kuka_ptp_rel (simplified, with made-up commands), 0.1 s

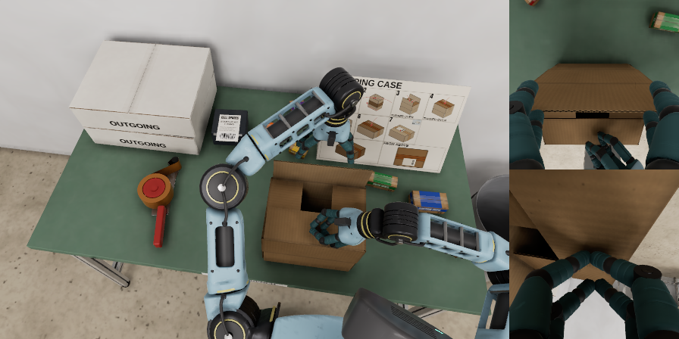R joints 83 26 -67 122 -93 70 85, 344 98 218, 6 65 -75, -98 -11 -17, 0, tips 18 -10 131, 19 3 128, -19 7 132, -19 -6 132. L joints 121 22 -97 66 -65 107 -38, 517 126 309, -1 0 -100, 12 -99 0, 112, tips 19 66 131, 19 -66 131, -19 -67 131, -19 66 131. Torso joints 572. Base. Camera 0 157 1062, 48 15 -86, 25 -97 -2

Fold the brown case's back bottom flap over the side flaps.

R: PTP_REL {A1 0.00, A2 0.02, A3 0.00, A4 0.05, A5 -0.01, A6 0.00, A7 0.03}
R: SET_thumb({thumb_x 0.0, thumb_y 1.6, thumb_z 0.3})
R: SET_index({index_x 0.0, index_y -1.4, index_z -0.1})
L: PTP_REL {A1 -0.42, A2 1.50, A3 -0.01, A4 3.32, A5 -0.15, A6 -1.09, A7 1.63}
